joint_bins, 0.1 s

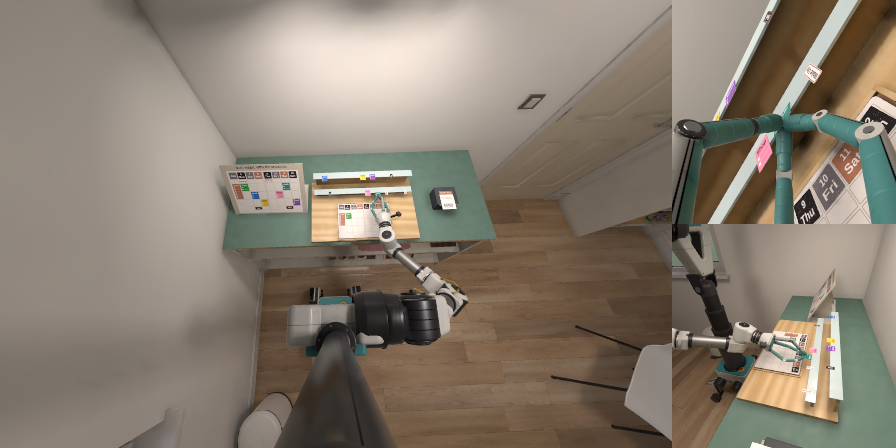R joints 6 42 -46 89 -58 -33 -73, 640 -259 87, 95 1 -31, -31 0 -95, 1, tips 0 -8 199, 5 3 199, -5 3 199. Torso joints 494. Base. Camera 32 -10 1194, 38 0 -93, -2 -100 0

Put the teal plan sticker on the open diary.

134 135 120 141 158 117 110 0 128 127 128 128 128 128 128 128 128 128 128 128 128
